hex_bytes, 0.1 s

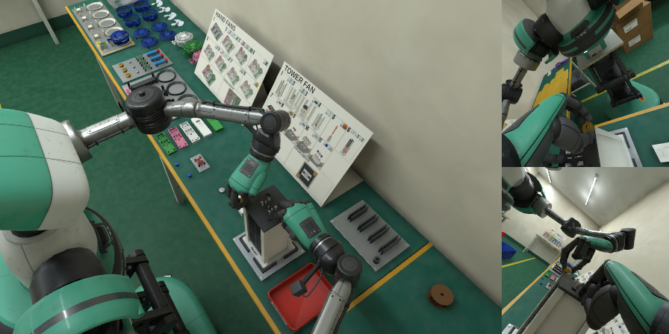R 41 743 426, -39 70 60, -39 -72 58, 0, tips 21 44 80, 17 46 124, 6 43 75, -10 40 66, -22 39 59. L -44 730 472, 1 100 -1, 67 0 74, 16, tips 15 -31 124, 24 -60 125, 7 -63 125, -10 -43 56, -22 -42 51. Base. Camera 985, -3 79 61, 100 4 0

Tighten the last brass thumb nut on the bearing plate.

800800800800800800FFF8008008008008008008008008008008008008008008007FC7FF8067F98117C8FD180A84C8198077E280C8027D5810800800800800800800800800800
